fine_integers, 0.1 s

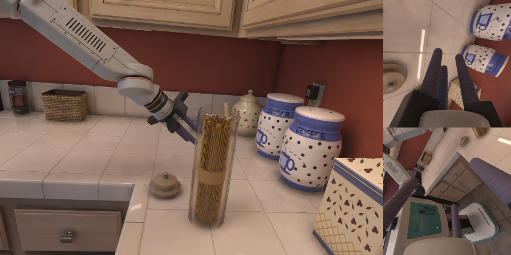R 433 -71 287, 1 94 -34, 100 -3 -5, 116. L 671 577 131, 67 29 -69, 54 45 71, 33. Camera 603 -97 402, 9 94 -34, 99 -6 8
43268,-7101,28749,-15002,-14032,-9996,11600,67067,57655,13096,11630,22165,8388,3344

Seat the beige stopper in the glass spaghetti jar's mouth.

43281,-7113,28745,-14998,-14040,-10002,11600,67508,57448,12792,11409,22182,7950,3344
